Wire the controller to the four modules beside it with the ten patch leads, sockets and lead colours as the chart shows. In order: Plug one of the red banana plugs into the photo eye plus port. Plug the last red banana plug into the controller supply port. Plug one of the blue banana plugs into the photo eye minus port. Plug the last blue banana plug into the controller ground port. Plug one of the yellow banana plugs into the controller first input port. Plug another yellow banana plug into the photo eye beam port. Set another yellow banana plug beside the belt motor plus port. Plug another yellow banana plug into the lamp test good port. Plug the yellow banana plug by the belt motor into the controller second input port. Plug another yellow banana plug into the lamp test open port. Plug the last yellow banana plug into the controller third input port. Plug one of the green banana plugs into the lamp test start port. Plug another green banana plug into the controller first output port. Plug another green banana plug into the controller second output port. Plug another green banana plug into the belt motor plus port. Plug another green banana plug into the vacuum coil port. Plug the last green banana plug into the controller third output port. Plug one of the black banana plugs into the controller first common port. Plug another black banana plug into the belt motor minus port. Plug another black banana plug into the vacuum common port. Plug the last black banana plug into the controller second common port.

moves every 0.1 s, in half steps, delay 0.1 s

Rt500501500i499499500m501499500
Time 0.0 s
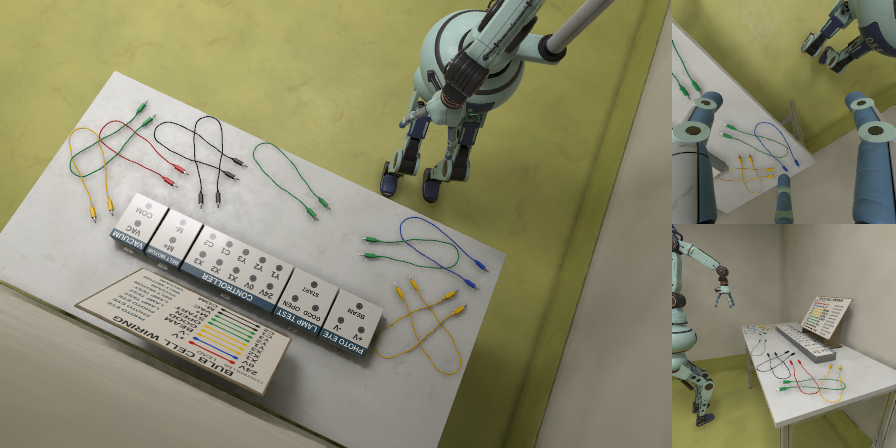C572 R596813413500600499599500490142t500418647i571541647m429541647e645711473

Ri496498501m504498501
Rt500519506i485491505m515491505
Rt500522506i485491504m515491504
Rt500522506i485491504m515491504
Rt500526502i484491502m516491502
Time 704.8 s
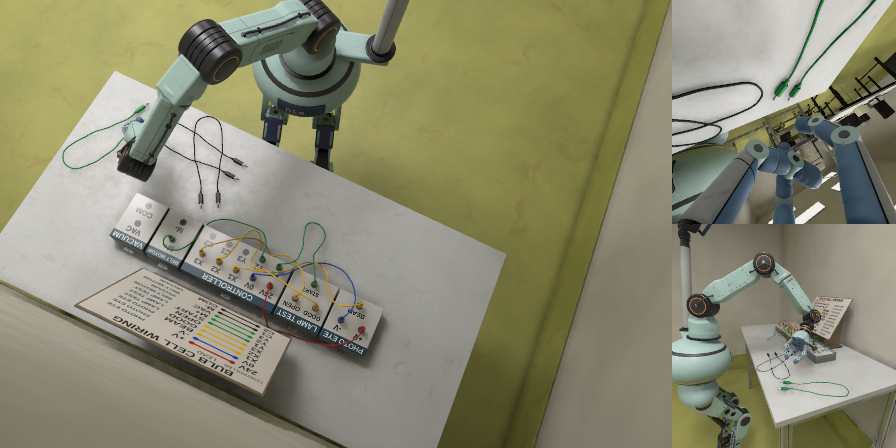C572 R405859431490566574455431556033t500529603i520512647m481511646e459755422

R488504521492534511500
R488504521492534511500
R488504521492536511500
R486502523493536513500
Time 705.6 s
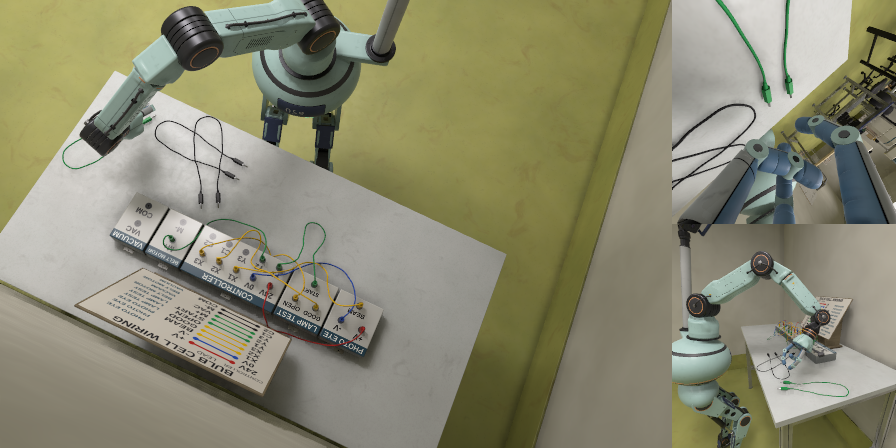C572 R400860440516575564505435576033t500529603i520512647m481511646e449758431

R488506524496536510500
R486504523496536510500
R488506524494536509500
R488506524496536507500
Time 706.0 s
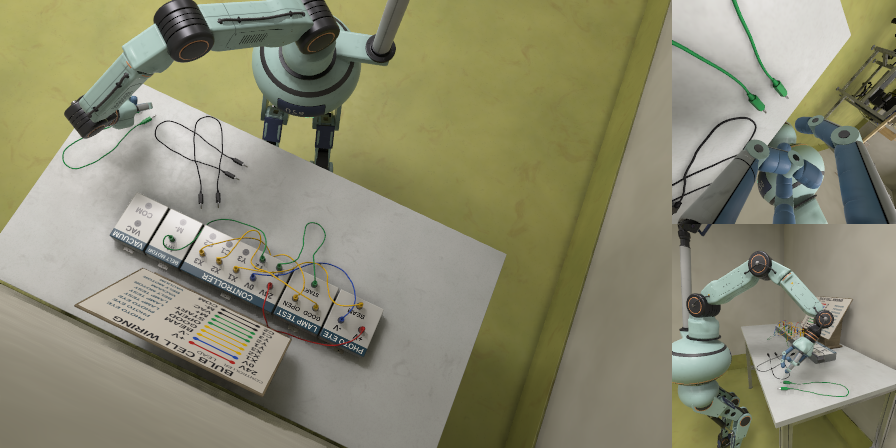C572 R397861445527579555531439573033t500528603i520512647m481511646e444759437

R488506524496536507500
R486510523496538507500
R489518520497536506500
R493530513499524501500
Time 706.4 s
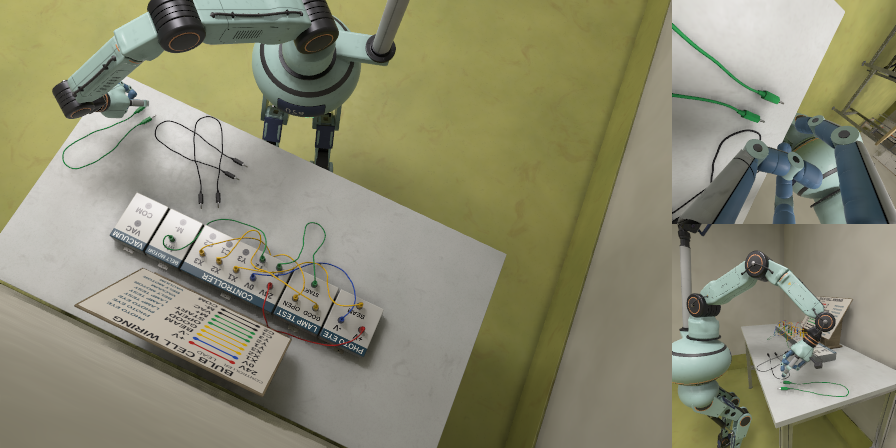C572 R395863450537583543553444563033t500528603i520512647m481511646e439761444

R499538504500510497500
R500528500
hold
hold
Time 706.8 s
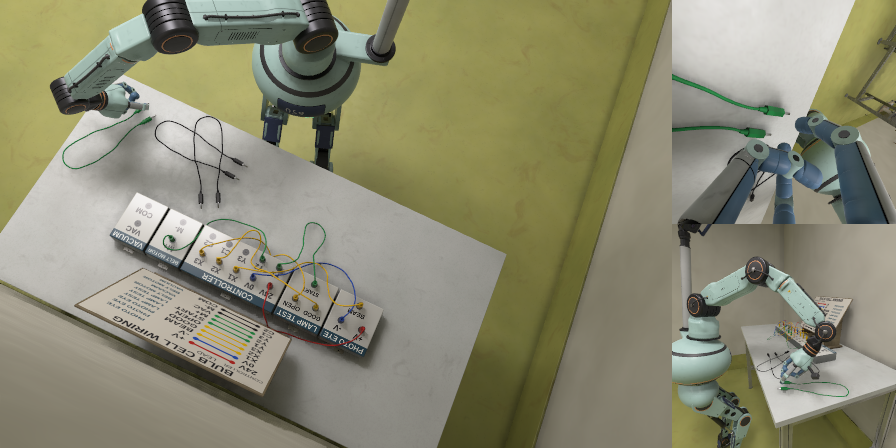C572 R394870451542582538560443557033t500529603i520512647m481511646e435767446

hold
R490520499500496500500
R483540497500494500500
R487544499
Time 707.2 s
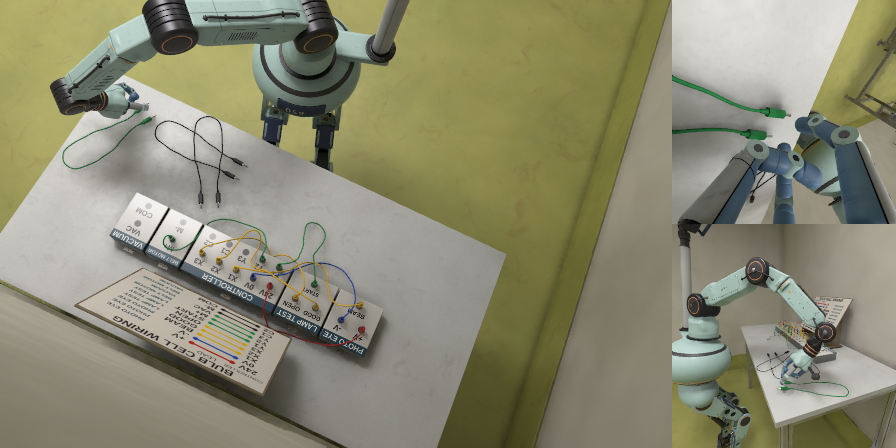C572 R392873451541582539559443558033t500528603i520512647m481511646e434771445

R496536501
R500520500
hold
hold
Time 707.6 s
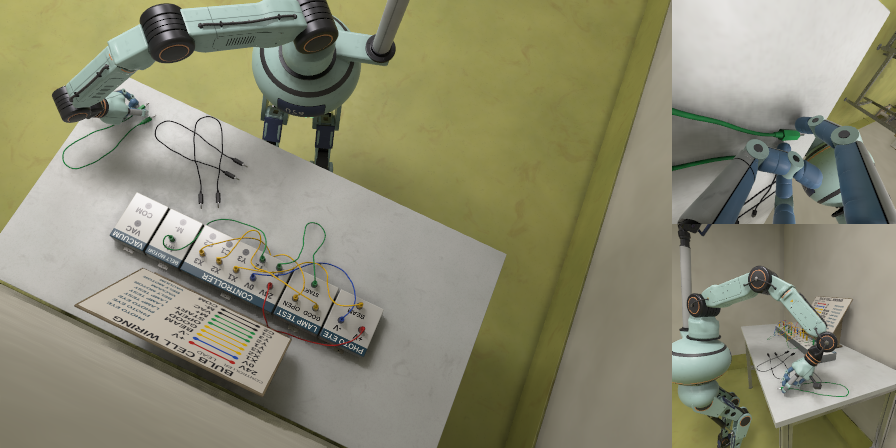C572 R391879451541582540558443558033t500529603i520512647m481511646e433775445

hold
Ri493495500m506496501
Ri487492494m513492494
Ri487492493m513492493
Ri487492493m513493493
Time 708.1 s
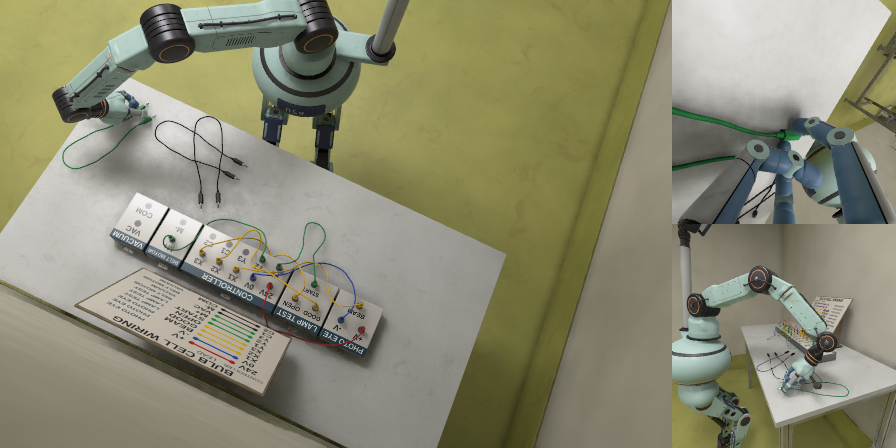C572 R391879451540583539558444558025t500528603i514508646m486508646e433775445

Ri487494492m513494492
Ri486496492m514496492
hold
Rt500499498i486498493m514498493
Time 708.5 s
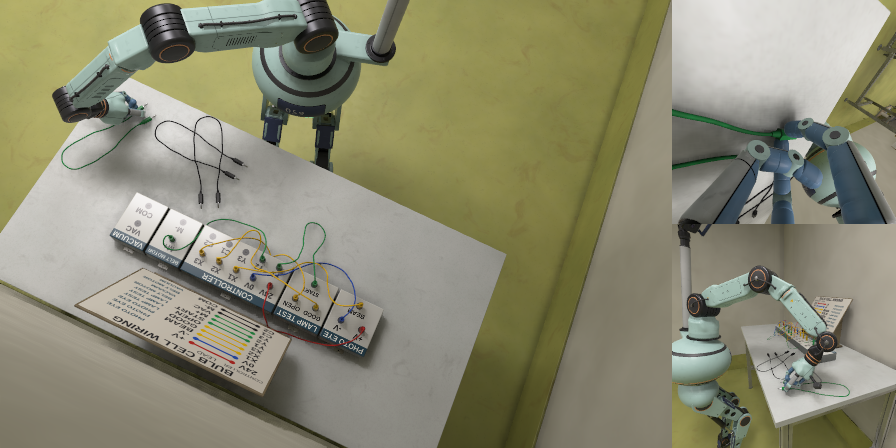C572 R391879451540583539558444558018t500528603i511503643m489502643e433775445

Rt500499497m514498492
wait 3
R500486500
R500470500
R500458500
